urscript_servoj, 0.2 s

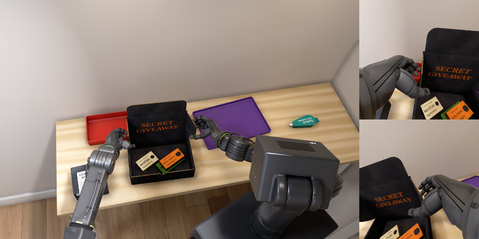R joints 4 41 -33 128 -10 -56 122, 495 -146 994, 57 63 -52, 74 -67 0, 50, tips 12 9 104, 18 75 101, 3 67 105, -10 66 102, -23 68 92. L joints 43 40 -54 97 55 -41 60, 580 79 993, -1 -69 -73, -100 0 1, 44, tips 12 -10 104, 18 -70 103, 3 -65 105, -11 -66 102, -23 -68 92. Torso joints 814. Base. Camera -7 291 2054, 45 -33 -83, -54 -84 4
servoj([0.0623, 0.7144, -0.5699, 2.2325, -0.1815, -0.9694, 2.1256]) # right
rq_move(97) # right
set_thumb([0.012, 0.009, 0.104]) # right
set_index([0.018, 0.075, 0.101]) # right
set_middle([0.003, 0.067, 0.105]) # right
set_ring([-0.010, 0.066, 0.102]) # right
set_little([-0.023, 0.068, 0.092]) # right
servoj([0.7582, 0.7063, -0.9408, 1.6878, 0.9669, -0.7166, 1.0425]) # left
rq_move(115) # left
set_thumb([0.012, -0.010, 0.104]) # left
set_index([0.018, -0.070, 0.103]) # left
set_middle([0.003, -0.065, 0.105]) # left
set_ring([-0.011, -0.066, 0.102]) # left
set_little([-0.023, -0.068, 0.092]) # left
set_torso([0.814])
set_base([0.000, 0.000, 0.0000])

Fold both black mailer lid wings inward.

servoj([0.0076, 0.9847, -0.5046, 2.2163, -0.0640, -0.6846, 2.1313]) # right
rq_move(112) # right
set_thumb([0.013, 0.010, 0.104]) # right
set_index([0.018, 0.069, 0.105]) # right
set_ring([-0.010, 0.067, 0.102]) # right
set_little([-0.023, 0.070, 0.092]) # right
servoj([0.8212, 0.7289, -0.9353, 1.4650, 1.4897, -0.6456, 0.4201]) # left
rq_move(111) # left
set_thumb([0.013, -0.010, 0.105]) # left
set_index([0.019, -0.069, 0.104]) # left
set_middle([0.003, -0.068, 0.105]) # left
set_ring([-0.011, -0.068, 0.102]) # left
set_little([-0.023, -0.069, 0.091]) # left
